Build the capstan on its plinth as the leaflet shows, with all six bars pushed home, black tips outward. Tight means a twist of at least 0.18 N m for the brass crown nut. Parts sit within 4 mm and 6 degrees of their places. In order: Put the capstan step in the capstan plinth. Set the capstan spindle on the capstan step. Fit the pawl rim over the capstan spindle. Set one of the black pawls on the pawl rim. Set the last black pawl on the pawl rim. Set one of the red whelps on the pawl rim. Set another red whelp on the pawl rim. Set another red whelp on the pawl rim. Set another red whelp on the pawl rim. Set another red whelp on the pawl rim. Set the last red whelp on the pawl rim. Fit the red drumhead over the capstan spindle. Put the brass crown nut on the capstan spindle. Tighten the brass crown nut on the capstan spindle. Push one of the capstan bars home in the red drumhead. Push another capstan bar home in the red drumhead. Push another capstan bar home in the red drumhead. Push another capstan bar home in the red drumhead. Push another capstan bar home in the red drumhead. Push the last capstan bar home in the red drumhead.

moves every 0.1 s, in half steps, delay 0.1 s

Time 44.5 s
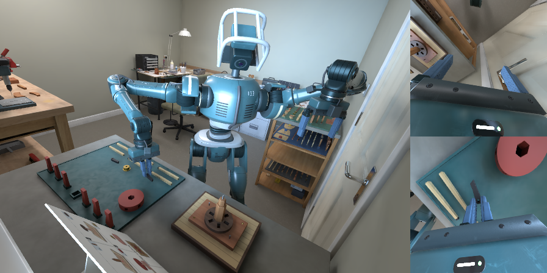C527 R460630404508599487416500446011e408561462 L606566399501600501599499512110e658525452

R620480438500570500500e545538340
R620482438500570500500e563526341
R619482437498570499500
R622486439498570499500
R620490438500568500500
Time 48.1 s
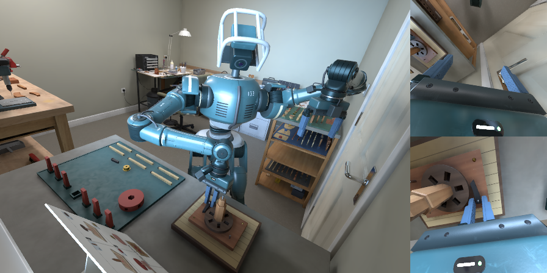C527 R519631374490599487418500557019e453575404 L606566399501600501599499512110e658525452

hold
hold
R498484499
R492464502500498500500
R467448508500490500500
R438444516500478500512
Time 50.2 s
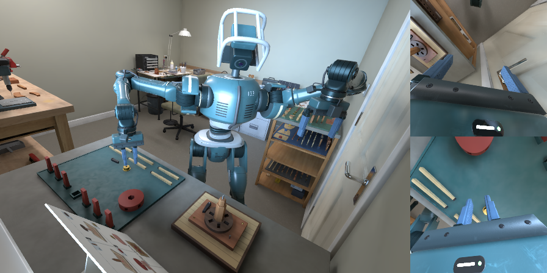C527 R431623415508599487414500448028e411554498 L606566399500600501599499512110e658525452

R399522583502456501500e531496576
R406526583502456501500
R417530578502460501500
R441530558501470503500
R467526534499482502500
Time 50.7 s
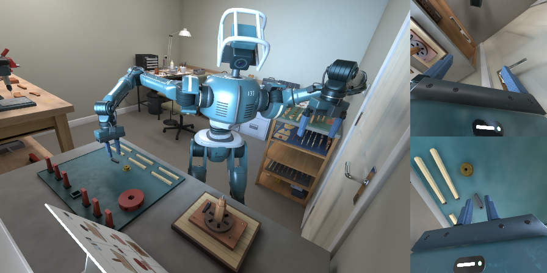C527 R407630436512599491439500421028e418553512 L606566399501600501599499512110e658525452

R486516515
hold
R498500499502500501500
hold
R500502500
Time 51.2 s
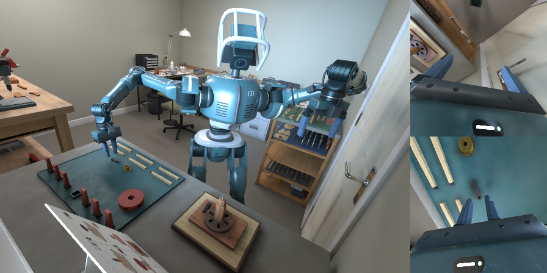C527 R404633439512599491443500418028e418553512 L606566399501600501599499512110e658525452

R500512500
R498522499
R498528499e496514495
R498526499e496514495
R500516500
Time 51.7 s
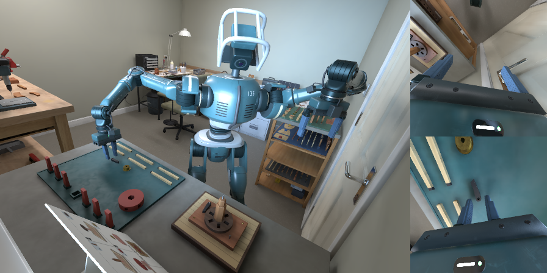C527 R404638439512599491443500418028e417555511 L606567399501600501599499512110e658526452

R500506500
hold
R500500500500500500472
hold
hold
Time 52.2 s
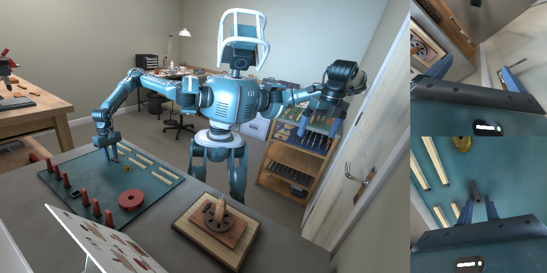C527 R404639439512599491443500418022e417555510 L606566399501600501599499512110e658525452

hold
hold
hold
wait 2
R504482498500498500500
R511460490500496500500
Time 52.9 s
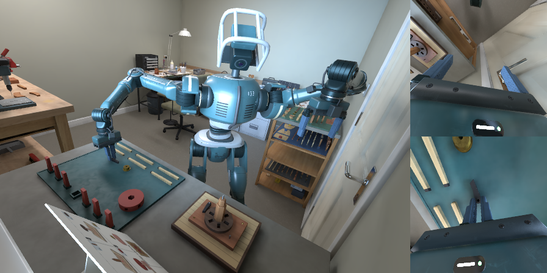C527 R404639439512599491443500418011e417555511 L606566399501600501599499512110e658525452

R538438469500486500500
R563428447501478498500
R584432429501470498500e477504458
R591442417501468498500e468512431
R595450411500464500500e463518411
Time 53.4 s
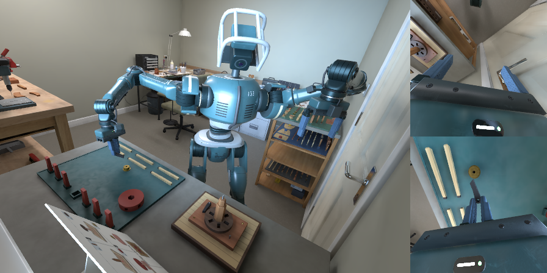C527 R418622427514599494459500409011e413554502 L606566399501600501599499512110e658525452

R595458406501464498500
R595462403498464499500
R593466402499464497500
R591468401498464499500
R591470401500464500500
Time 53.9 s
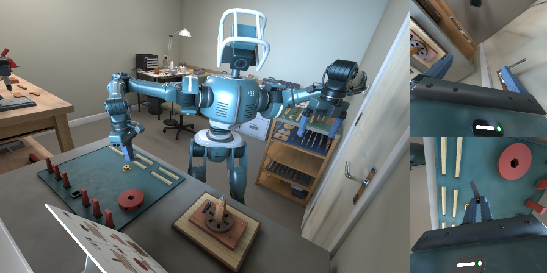C527 R443611403515599499490500400011e407559470 L606566399501600501599499512110e658525452

R594472401500462500500
R596474402498462499500
R597474404498462499500e553510361
R601474405498464499500e566498367
R603474409500464500500
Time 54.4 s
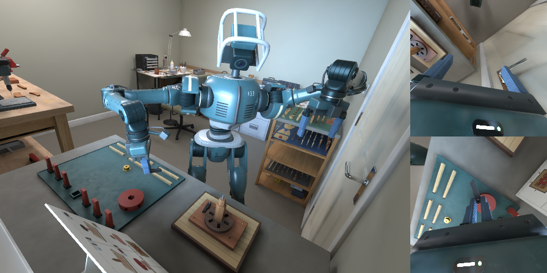C527 R468604377515599504524501403011e419563432 L606566399501600500599499512110e658525452

R606476412500462500500
R608476416498462499500
R612476421498464499500
R615476428498464499500
R619480433497462501500
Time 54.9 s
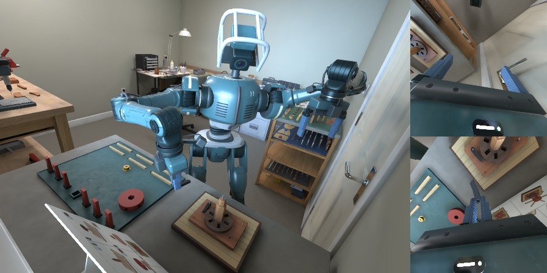C527 R497597356513599510555501416011e447560405 L606566399501600501599499512110e658526452

R623494442497462501500
R623514449498464499500
R609552461498468499500
R587588474498474499500
R559614485498484499500
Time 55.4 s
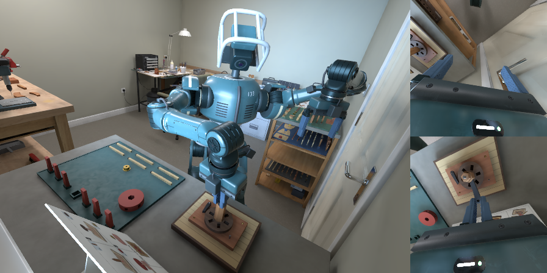C527 R527601343509599513578501438011e480561396 L606566399501600501599499512110e658526452

R533620492498492499500
R514598497498496499500
R504566498
R500532500
hold
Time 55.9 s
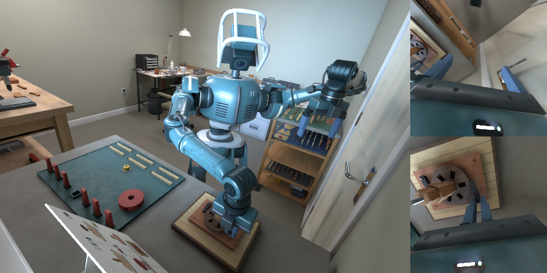C527 R534624342509599513582500443011e485570396 L606566399501600501599499512110e658526452

R498502499
hold
hold
hold
R501502503
R501504506
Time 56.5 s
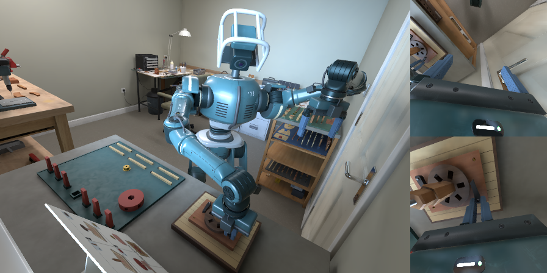C527 R534625342509599513582500443011e485571396 L606566399501600501599499512110e658526452

R501508506
R501510503500502500500
R500510500
R500510500
R500510500
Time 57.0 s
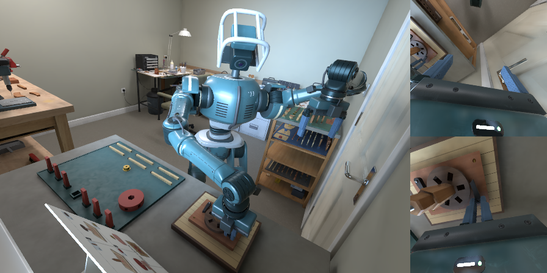C527 R534627343509599513582500442011e484572396 L606566399501600501599499512110e658526452

R500512500
R500512500
R500510500
R500508500
R500506500
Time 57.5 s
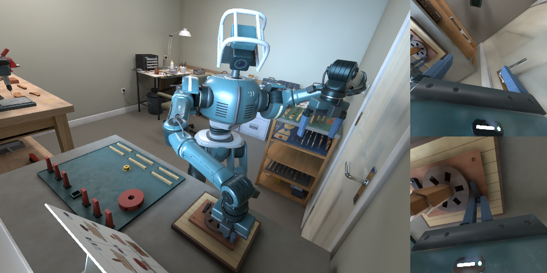C527 R534630343509599513582500442011e485573396 L606566399501600501599499512110e658526452

hold
hold
R500504500500500500510
R500504500500500500505
hold
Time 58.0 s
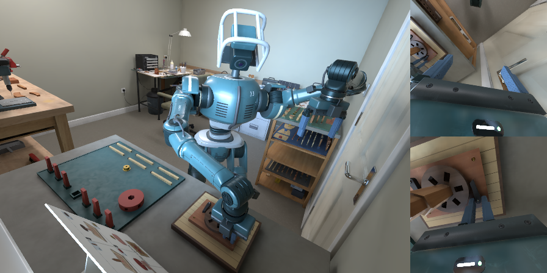C527 R534631343509599513582500442019e485573396 L606566399501600501599499512110e658526452

hold
hold
hold
R497482501
R493464500500502500500
R470454503497514501500
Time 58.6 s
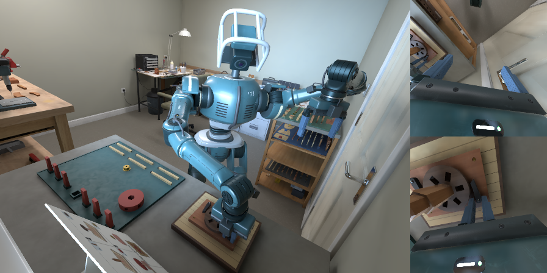C527 R533627343509599513581500442016e483572396 L606566399501600501599499512110e658526452

R440458505496528502510
R403468508498546503500
R380478511498558503500
R368484512497562505500
R366486511499562506500
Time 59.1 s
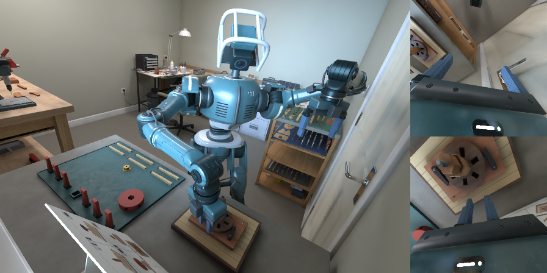C527 R509619345510599505551499414026e457569401 L606566399500600501599499512110e658526452

R366486511499564506500
R365486513499564506500
R365486513500564507500
R365488513500564507500
R365490513500564507500
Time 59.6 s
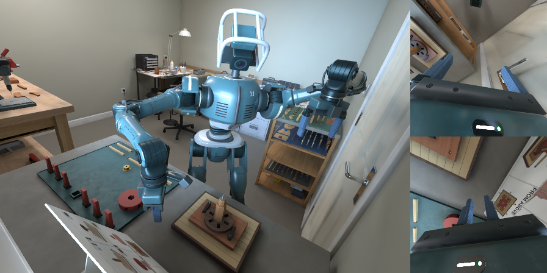C527 R473616347505600499495500400026e434567414 L606566399500600501599499512110e658526452

R365492513503562507500
R368498512503560507500
R379506513503556507500
R414514510502542504500
R449518506501524503500
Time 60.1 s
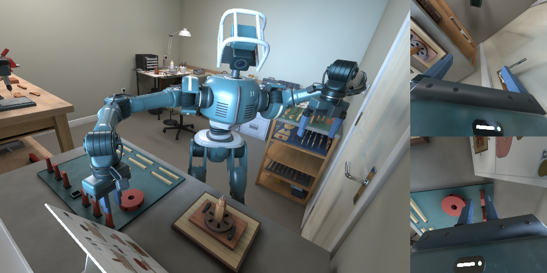C527 R442616351501600500447500415026e425566424 L606566399501600501599499512110e658526452

R477514502501510503500
hold
hold
hold
hold
R504514500
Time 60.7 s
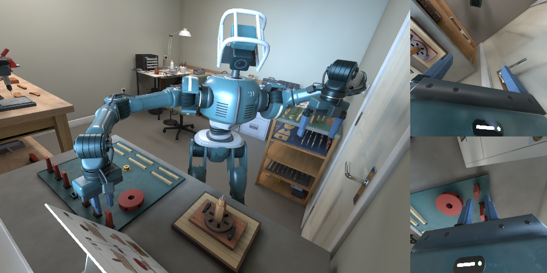C527 R439618351500600500443500418026e424567425 L606566399501600501599499512110e658526452

R508530502
R505540503
R502536501
R500522500
hold
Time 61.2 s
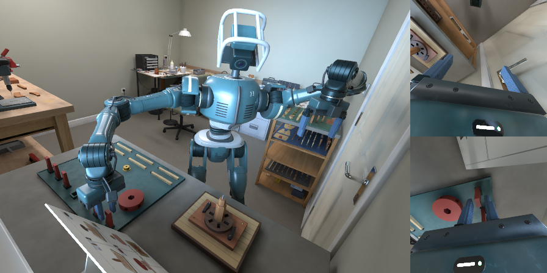C527 R440626351500600500443500418026e424569425 L606566399501600501599499512110e658526452

hold
R500500500498500499474
hold
hold
hold
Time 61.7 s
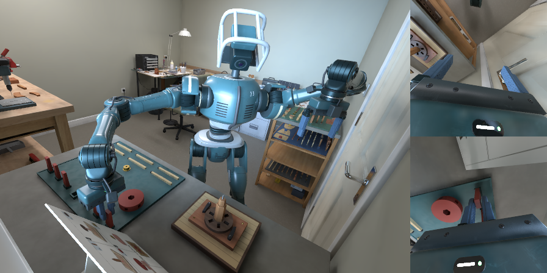C527 R440626351500600500443500418011e424569425 L606566399501600501599499512110e658526452

hold
hold
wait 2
R500482500e500486496
R506464501
R532452506
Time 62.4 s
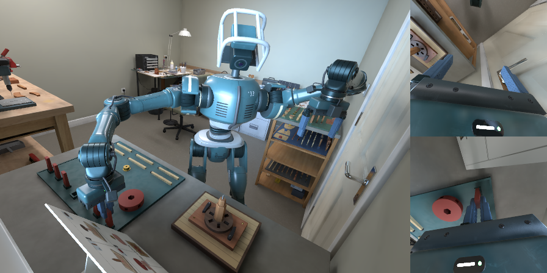C527 R440622351500600500443500418009e424567425 L606566399501600501599499512110e658525452

R560452509
R596456512
R620462515
R632474518
R634480519
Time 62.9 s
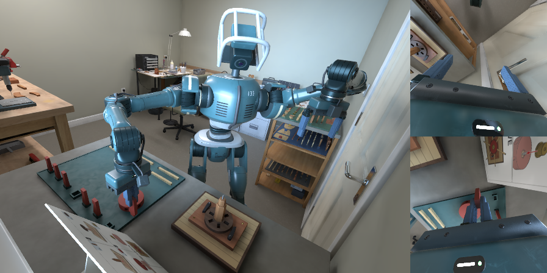C527 R462613354500600499443499418009e426565422 L606566399501600501599499512110e658525452

R635486522
R636488520501498498500
R634492519e562494449
R634494519
R629502519
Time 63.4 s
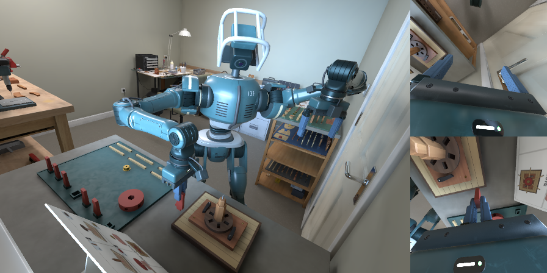C527 R500609361500600500444500417009e443564408 L606566399501600501599499512110e658525451

R619510517
R586518513
R549522509
R518516504
hold
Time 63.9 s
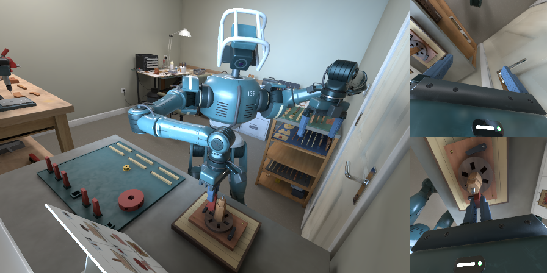C527 R520613364500600500444500417009e455567401 L606566399501600501599499512110e658525452

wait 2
R501500498
R502502497
R502506497500502500500
R504508498
R504508498
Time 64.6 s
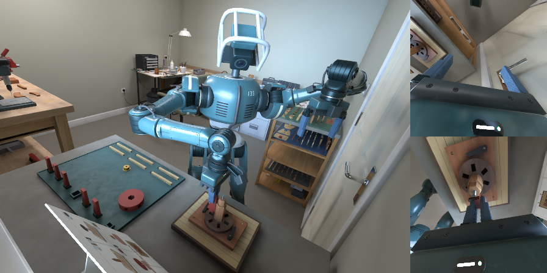C527 R520614363500600500443500418009e456567401 L606566399501600501599499512110e658525452

R501508498
R498510499
R498510499
R500510500
R500510500
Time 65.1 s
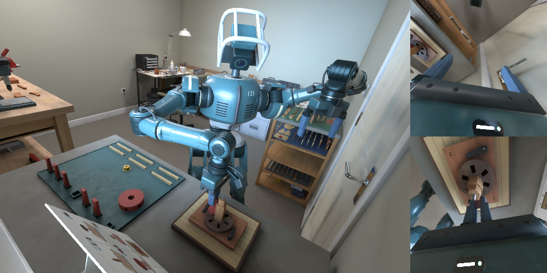C527 R520616363500600500443500418009e456568401 L606566399501600501599499512110e658525452

R502510501
R500508500
R500504500
hold
hold
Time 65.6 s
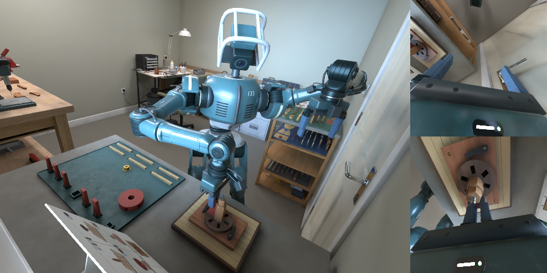C527 R520618363500600500443500418009e456569401 L606566399501600501599499512110e658525452

R500500500500500500510
R500500500500500500506
hold
hold
hold
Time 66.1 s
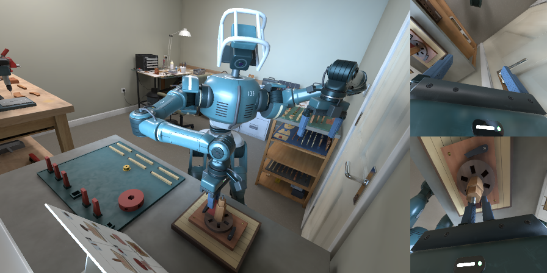C527 R520618363500600500443500418015e456569401 L606566399501600501599499512110e658525452

hold
R500482500
R496462502
R484438511
R466428524
R438440539
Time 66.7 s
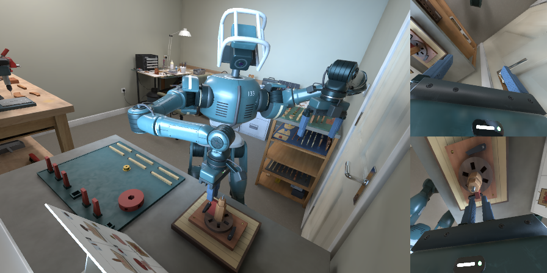C527 R517607365500600500443500418015e452564403 L606566399501600501599499512110e658525452

R412466547500500500511
R389492542
R378508530
R373516516
R371516500
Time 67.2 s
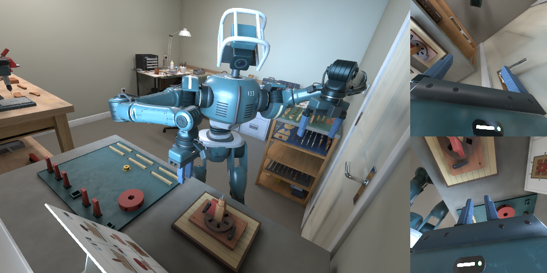C527 R489605374500600499443500418026e429564419 L606566399500600501599499512110e658525452

R371514484
R372516475
R372518468
R374518464
R375520463e484496526
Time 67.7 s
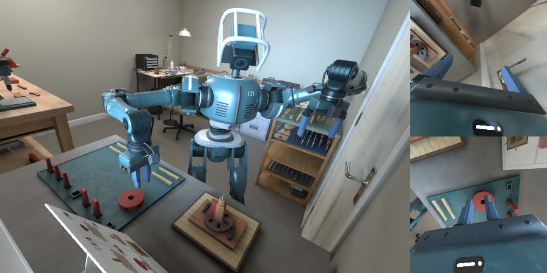C527 R459608368501600500443500418026e419564431 L606566399500600501599499512110e658525452

R376522466e490494517
R380526473501500503500
R391532482
R422532489
R455528496
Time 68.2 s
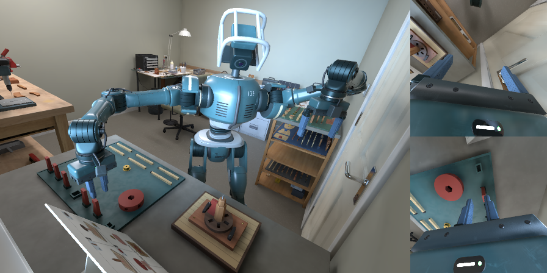C527 R427616361500600501443501418026e417565435 L606566399501600501599499512110e658525452

R484518499
hold
hold
R501498498
hold
R501502498
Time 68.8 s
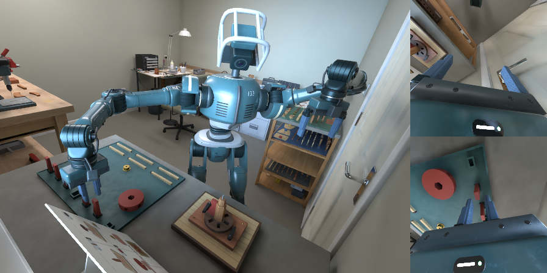C527 R425618361500600500443500418026e417565436 L606566399501600501599499512110e658525452

R502516501
R503530502
R503538502
R502536501
R502522501
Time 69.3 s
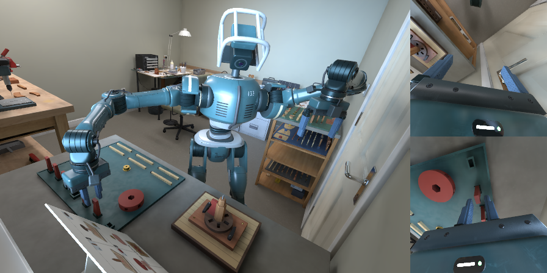C527 R425624361500600500443500418026e417567436 L606566399501600501599499512110e658525452

R500508500
hold
R500500500500500500474
hold
hold
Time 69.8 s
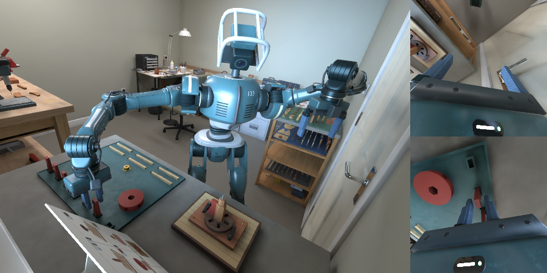C527 R425626361500600500443500418020e417567436 L606566399501600501599499512110e658525452

hold
hold
hold
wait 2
R501482498
R507462500498502499500
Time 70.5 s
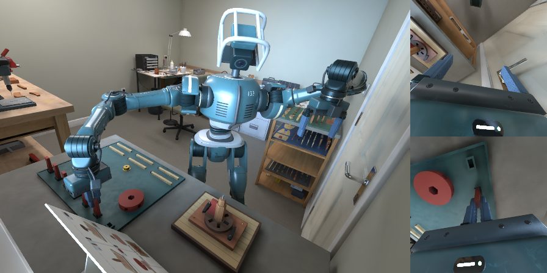C527 R425626361500600501443500418009e417567436 L606566399501600501599499512110e658525452

R534448502500508500500
R566446508500518500500
R600452513500528500500
R622464519500534500500
R633474524500536500500
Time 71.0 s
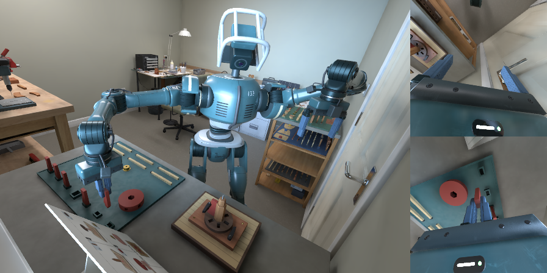C527 R441613363500600500431499427009e417565434 L606566399501600501599499512110e658525452

R636482527501538498500e522496464
R635488529501538498500e529496457
R638490528501540498500e537496448
R638492528501540498500
R638494528501540498500
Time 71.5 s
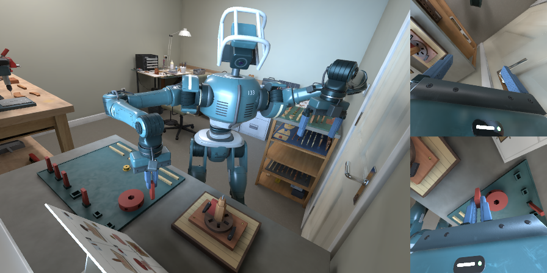C527 R473609370500600500412499452009e423564426 L606566399501600501599499512110e658525451

R635494525500538500500
R638496520500538500500
R639498511501540498500
R634502500501540498500
R611508479500534500500
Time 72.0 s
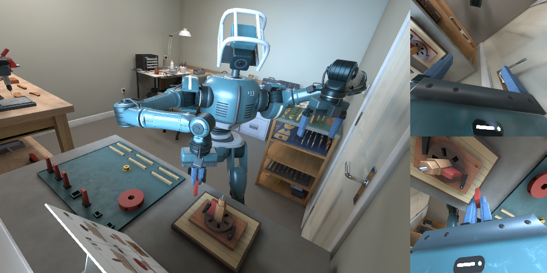C527 R509608376499600500401500485009e442565408 L606566399501600501599499512110e658525452

R584514463498528499500
R547522458498520499500
R517526466498512499500
R501518479
hold
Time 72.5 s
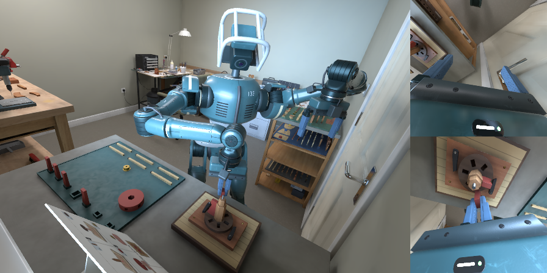C527 R528613368500600500400500508009e460568399 L606566399501600501599499512110e658525452

hold
hold
R498502499500502500500
R498504496
R496506495
R496506495
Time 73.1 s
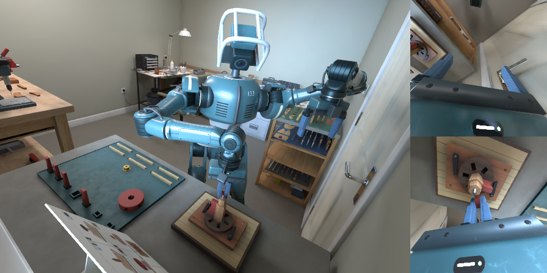C527 R528614367500600500400500508009e460568400 L606566399501600501599499512110e658525452

R498508496
R499510497
R500510500
R502510501
R500510500
